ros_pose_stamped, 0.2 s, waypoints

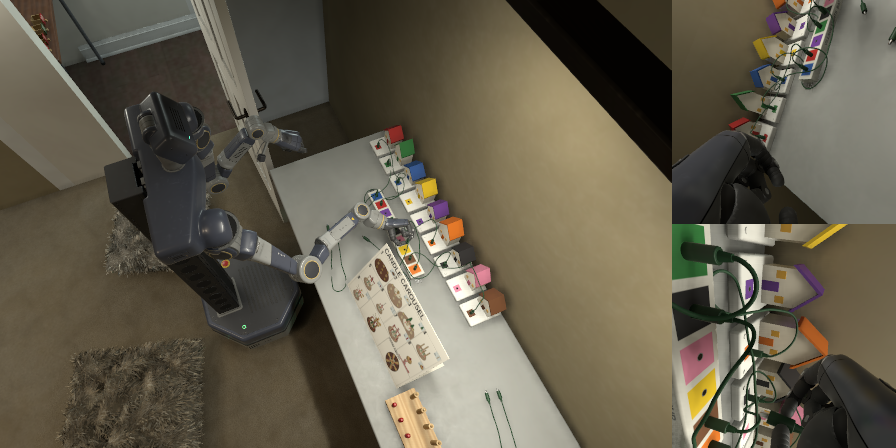R 692 -299 112, 21 -82 -54, 97 23 2, 2, tips 19 34 107, 19 56 108, 6 45 63, -10 43 56, -22 42 51. L 421 222 191, 17 30 -94, -87 50 0, 11, tips 17 -28 106, 18 -65 108, 6 -43 75, -10 -40 66, -22 -39 60. Base. Camera 235 -826 1607, 14 42 -89, 93 -37 -3
right_pose: {position: {x: 0.6920, y: -0.2990, z: 0.1125}, orientation: {x: 0.547, y: 0.685, z: -0.289, w: 0.385}}
right_gripper: {position: 0.0015}
right_thumb: {thumb_x: 0.0186, thumb_y: 0.0340, thumb_z: 0.1069}
right_index: {index_x: 0.0186, index_y: 0.0560, index_z: 0.1077}
right_middle: {middle_x: 0.0063, middle_y: 0.0450, middle_z: 0.0625}
right_ring: {ring_x: -0.0100, ring_y: 0.0428, ring_z: 0.0561}
right_little: {little_x: -0.0217, little_y: 0.0423, little_z: 0.0510}
left_pose: {position: {x: 0.4213, y: 0.2217, z: 0.1910}, orientation: {x: -0.492, y: 0.853, z: 0.088, w: 0.150}}
left_gripper: {position: 0.0109}
left_thumb: {thumb_x: 0.0175, thumb_y: -0.0284, thumb_z: 0.1064}
left_index: {index_x: 0.0177, index_y: -0.0653, index_z: 0.1079}
left_middle: {middle_x: 0.0061, middle_y: -0.0432, middle_z: 0.0745}
left_ring: {ring_x: -0.0097, ring_y: -0.0405, ring_z: 0.0662}
left_little: {little_x: -0.0217, little_y: -0.0389, little_z: 0.0597}
base: {forward: 0.0000, left: 0.0000, turn_left: 0.000}

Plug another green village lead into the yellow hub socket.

right_pose: {position: {x: 0.6936, y: -0.2985, z: 0.0978}, orientation: {x: 0.546, y: 0.686, z: -0.292, w: 0.383}}
right_gripper: {position: 0.0000}
right_thumb: {thumb_x: 0.0188, thumb_y: 0.0380, thumb_z: 0.1050}
right_index: {index_x: 0.0194, index_y: 0.0515, index_z: 0.1052}
right_middle: {middle_x: 0.0063, middle_y: 0.0450, middle_z: 0.0635}
right_ring: {ring_x: -0.0101, ring_y: 0.0429, ring_z: 0.0559}
right_little: {little_x: -0.0218, little_y: 0.0416, little_z: 0.0517}
left_pose: {position: {x: 0.4213, y: 0.2215, z: 0.1913}, orientation: {x: -0.492, y: 0.853, z: 0.088, w: 0.150}}
left_gripper: {position: 0.0111}
left_thumb: {thumb_x: 0.0175, thumb_y: -0.0280, thumb_z: 0.1062}
left_index: {index_x: 0.0175, index_y: -0.0652, index_z: 0.1082}
left_middle: {middle_x: 0.0061, middle_y: -0.0432, middle_z: 0.0747}
left_ring: {ring_x: -0.0098, ring_y: -0.0405, ring_z: 0.0654}
left_little: {little_x: -0.0215, little_y: -0.0389, little_z: 0.0598}
